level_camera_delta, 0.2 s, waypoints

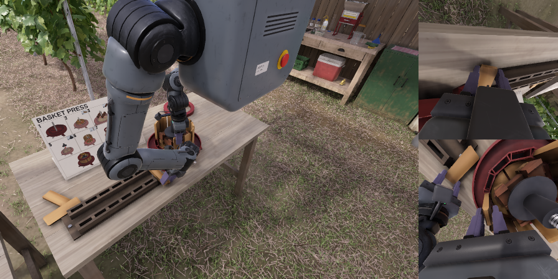R -91 667 792, 0 100 0, -29 0 96, 22. L -131 801 657, -48 88 -5, -63 -38 -67, 39. Base. Camera 1610, 5 63 77, 100 -8 0

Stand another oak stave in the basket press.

R497473501499501499502 L498475499501500501490 B500500500
